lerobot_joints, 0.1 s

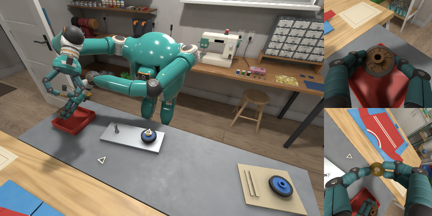R joints 106 55 -53 95 64 -82 96, 644 -102 290, 71 15 -68, 62 -60 51, 23, tips 0 -24 129, 12 16 130, -12 17 131. L joints 97 5 -62 71 -141 60 -52, 553 -285 88, 55 -53 -64, -75 -66 -10, 65, tips 0 45 145, 12 -34 147, -12 -40 147. Torso joints 446. Base. Camera 945 386 617, -72 -26 -64, -34 94 1
{"right_j1.pos": 105.7, "right_j2.pos": 55.2, "right_j3.pos": -53.1, "right_j4.pos": 95.4, "right_j5.pos": 64.0, "right_j6.pos": -81.8, "right_j7.pos": 96.3, "right_grip.pos": 18, "right_thumb_x.pos": 0.0, "right_thumb_y.pos": -23.6, "right_thumb_z.pos": 129.3, "right_index_x.pos": 11.5, "right_index_y.pos": 16.0, "right_index_z.pos": 130.5, "right_middle_x.pos": -11.5, "right_middle_y.pos": 17.4, "right_middle_z.pos": 130.9, "left_j1.pos": 97.2, "left_j2.pos": 4.5, "left_j3.pos": -62.2, "left_j4.pos": 70.6, "left_j5.pos": -140.8, "left_j6.pos": 59.8, "left_j7.pos": -52.0, "left_grip.pos": 51, "left_thumb_x.pos": 0.0, "left_thumb_y.pos": 44.8, "left_thumb_z.pos": 145.5, "left_index_x.pos": 11.5, "left_index_y.pos": -33.8, "left_index_z.pos": 146.5, "left_middle_x.pos": -11.5, "left_middle_y.pos": -40.5, "left_middle_z.pos": 146.7, "t1.pos": 445.9, "forward.pos": 0.0, "left.pos": 0.0, "turn_left.pos": 0.0}

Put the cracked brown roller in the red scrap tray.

{"right_j1.pos": 105.7, "right_j2.pos": 55.2, "right_j3.pos": -53.1, "right_j4.pos": 95.4, "right_j5.pos": 64.0, "right_j6.pos": -81.8, "right_j7.pos": 96.3, "right_grip.pos": 6, "right_thumb_x.pos": 0.0, "right_thumb_y.pos": -15.7, "right_thumb_z.pos": 124.3, "right_index_x.pos": 11.5, "right_index_y.pos": 11.9, "right_index_z.pos": 128.3, "right_middle_x.pos": -11.5, "right_middle_y.pos": 12.8, "right_middle_z.pos": 129.4, "left_j1.pos": 96.0, "left_j2.pos": 4.8, "left_j3.pos": -62.9, "left_j4.pos": 71.4, "left_j5.pos": -142.6, "left_j6.pos": 59.0, "left_j7.pos": -51.0, "left_grip.pos": 40, "left_thumb_x.pos": 0.0, "left_thumb_y.pos": 27.3, "left_thumb_z.pos": 143.6, "left_index_x.pos": 11.5, "left_index_y.pos": -21.2, "left_index_z.pos": 144.2, "left_middle_x.pos": -11.5, "left_middle_y.pos": -23.9, "left_middle_z.pos": 144.7, "t1.pos": 445.9, "forward.pos": -0.1, "left.pos": 0.1, "turn_left.pos": 0.0}
